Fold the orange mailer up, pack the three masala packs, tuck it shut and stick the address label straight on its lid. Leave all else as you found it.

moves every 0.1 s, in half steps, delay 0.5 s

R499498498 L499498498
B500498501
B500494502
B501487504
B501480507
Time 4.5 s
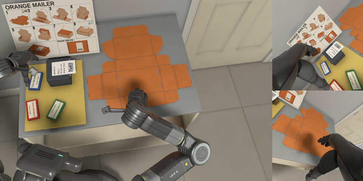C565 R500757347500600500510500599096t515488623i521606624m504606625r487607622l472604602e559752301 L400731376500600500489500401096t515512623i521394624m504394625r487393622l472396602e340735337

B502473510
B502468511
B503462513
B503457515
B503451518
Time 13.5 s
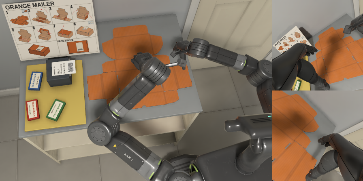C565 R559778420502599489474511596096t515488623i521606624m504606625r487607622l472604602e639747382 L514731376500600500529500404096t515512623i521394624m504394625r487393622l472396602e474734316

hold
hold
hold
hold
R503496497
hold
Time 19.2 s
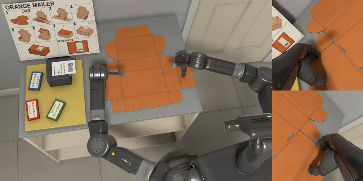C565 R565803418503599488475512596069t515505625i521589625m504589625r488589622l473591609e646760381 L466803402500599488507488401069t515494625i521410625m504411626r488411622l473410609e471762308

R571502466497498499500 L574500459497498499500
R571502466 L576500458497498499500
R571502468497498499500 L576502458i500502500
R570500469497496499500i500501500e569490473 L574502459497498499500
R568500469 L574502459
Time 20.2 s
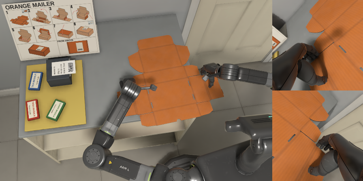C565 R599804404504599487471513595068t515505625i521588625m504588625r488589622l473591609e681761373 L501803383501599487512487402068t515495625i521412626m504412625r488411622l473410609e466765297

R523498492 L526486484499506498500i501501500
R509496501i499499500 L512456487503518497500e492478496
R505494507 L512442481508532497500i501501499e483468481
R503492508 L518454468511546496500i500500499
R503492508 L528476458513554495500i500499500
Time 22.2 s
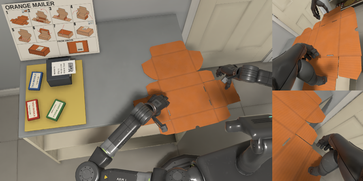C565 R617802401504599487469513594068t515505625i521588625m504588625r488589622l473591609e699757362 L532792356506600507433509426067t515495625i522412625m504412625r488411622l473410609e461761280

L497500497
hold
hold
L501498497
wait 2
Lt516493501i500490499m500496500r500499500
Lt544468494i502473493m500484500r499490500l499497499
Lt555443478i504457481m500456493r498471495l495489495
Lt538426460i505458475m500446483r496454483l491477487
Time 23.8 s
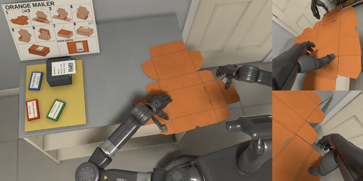C565 R617802401504599487469513594068t515505625i521588625m504588625r488589622l473591609e699757362 L532792356506600507433509426058t574443606i525371609m504371620r486382617l468399604e461761279

R506506530487496530500t500511500i500488500m500488500r500488500l500489500 L523514498t499500500r500499499l499497497
R508508540483496540500t500510500i500488500m500488500r500488500l500490499 L532518499503502497500
R509508543481496543500t500510500i500488500m500488500r500488500l500490500 L532518499505502496500
R507510542481498543500t500510500i500488500m500488500r500488500l500488500 L531518497505500496500
R505512538483498542500t500510500i500489500m500489500r500488500l500488500 L528520496503500497500
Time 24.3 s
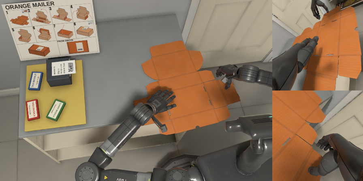C565 R617802402503599487469514594066t515506625i521586625m504587625r488588622l473589609e700757362 L532792356506600507433509426030t556396574i526357597m504346602r482356598l461379587e461762279

R503514533483498542500t500511500i500494500m500494500r500495500l500495500 L529520498503500497500
R501516527484496544500t500503499r500496500l500496500 L531520497505500496500
R497522520483496542500t501513497i500492498m501495499 L531518497505500496500
R495524515483498542500t500503500i500499500m500499500e492532496 L531518497505502496500
R491526512483498542500t500508498i500496499m500498499 L529518498503502497500
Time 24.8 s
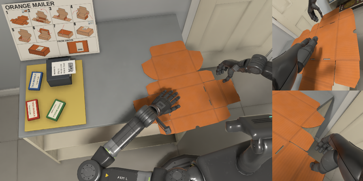C565 R617804410476593473461516591035t515520625i521569626m504570626r488570622l473573609e704759357 L538797356508599509433512427030t555396575i526356597m504346602r482355598l460377585e462765281

R490526508484498544500t499497501i500503501m500501500 L529520498503500497500
R487526505483496542500m500501500 L529520498503500497500
R484526502483496542500t499497501 L529520498505500496500
R477524500483496542500 L529518498
R473522497483498542500 L528520496505500496500
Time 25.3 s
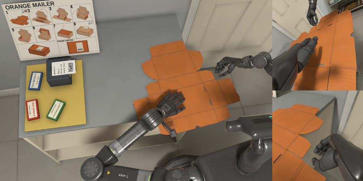C565 R615808416447575459453515587011t516534623i521559625m504561625r488563622l472565609e704765355 L546802356511599513433517427030t555397575i526356597m504346602r482355598l460377585e464770284

R466518495483498542500 L527522497e512520509
R464514494483496542500 L524524496503502497500
R457512494483496542500e429568498 L518526498
R455510493483496542500e419572493 L514530497503500497500
R452508490483496540500e411570489 L508534497
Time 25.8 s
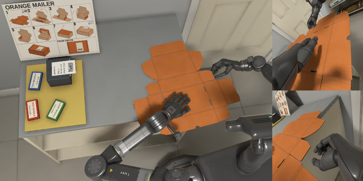C565 R611814417426542448446509584015t515532624i521562625m504562625r488563622l473564609e695781355 L554807357514598516434521428030t555397575i526356597m504346602r482355598l460377585e468778287

R447504487483496540500e410558492 L501536497
R442500487483496540500e406548493 L499536496
R444500486484498538500e413536495 L498534494m500503503
R462498490490498525500 L498526494m501504504
R483498495 Li501502503m501504504
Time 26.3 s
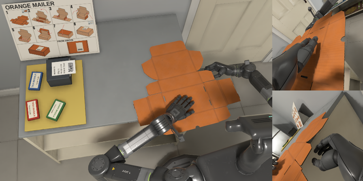C565 R602816416419510442442502582015t515532624i521562626m504562625r488563622l473564609e682794354 L558813357516597517434523429030t555397575i526356597m504346602r482355598l460377585e470782287

R498496501499500503500 L499516496m501505506
R502498499 Li501505506m501505505
Lr501504505
R501488502510500503500 Li501506506m501505506
R499472504528498507500 Li501506507m501506508r501505506
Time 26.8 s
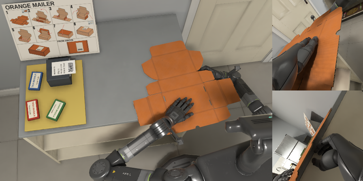C565 R590816413423477441440495580015t515532624i521562626m504562625r488563622l473564609e662805352 L559819356518596521434528430034t555397575i526354593m504342597r482352594l460377585e471784283

R499456504541494509500 Li502506507m501507508
R499452504546494509500 Li502505506m501507509r501506507
R500456500546492509500 Li501507507r501506507
R499458498548490508500i501501500 Li501507508m501508510r500506508
R501460496549490506500 Lr500507508
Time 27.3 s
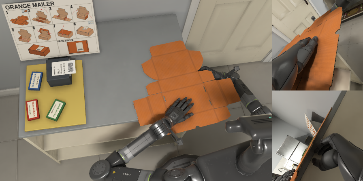C565 R590815413423477441441493580015t515532624i521562626m504562625r488563622l473564609e661805352 L559820357519596522435529430034t555397575i526353593m504342596r482352593l460377585e471785283

R500464494550490503500 Lm501510511r500507509
R499466490549490501500 Li501507508m501510512r500506507
R495468487549490500500i501502500 L496518495i501508508m501511512
R494470483548490498500 Lm500512513r500507508
R491470480550490497500i501505501e515484512 Li500507507m500511511r500506506
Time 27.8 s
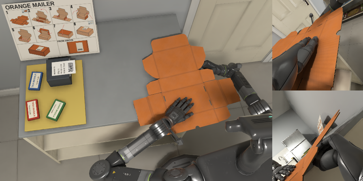C565 R590807414427494431438462569015t515532624i520561625m504562625r488563622l473564609e657799360 L559819357519596522435529430033t555397575i527355594m505343597r483353594l460377585e471785283

R490470478550490497500i501506502e520486510 Li500507507m500511511
R489474476547490496500i501507502 L495520493i500507507
R489476476546490492500
R489478474547490489500i501506502 Lr499504503
R491480474547492488500i501506502 Lr499504503
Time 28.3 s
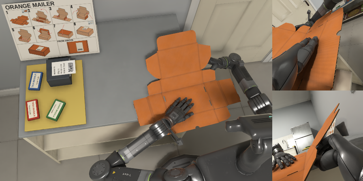C565 R590801412433521429435438543013t515532624i521558624m504562625r488563622l473564609e656794365 L559819357520595523435530430030t555397575i527357597m505346601r483356598l460377585e471785282

R491482474546492486500 Li499506507r499503502
R490484472545492484500 Lm499510510r499502501
R489486470545494482500 Li499505506r499501499
R490488467541496479500 Li500504505r499500498
R490490467540500475500i501503500 Lr499499497
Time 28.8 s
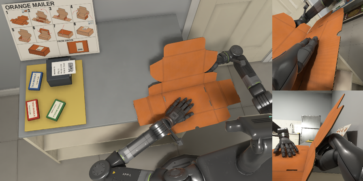C565 R588796407441554440428431508015t515532624i521562625m504562625r488563622l473564609e662790366 L559819357520595523435531431029t555397575i527358598m505347602r483357600l460377585e471785282

R489492464539502471500i501502500e540480499 Li500504505r499499496
R488494462536506470500 Lr499498495
R489496457533506467500 Li500505506m500511511r499498495
R486502456530508464500 Li500505505r500499497
R483508453526510459500 Lr501500501
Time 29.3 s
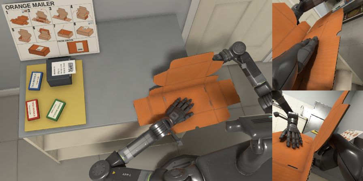C565 R586794403452578460421442482016t515532624i521564626m504562625r488563622l473564609e667788366 L559819357520595523435531431030t555397575i527357598m504346602r482356599l460377585e471785282

R479516448519512457500i500502501 Li500505505m500512512r501500502
R482518455511512466500 Li500505504m500513513
R490512472504508482500 Li500506505r500502503
R497508486
Li500506506m499514514
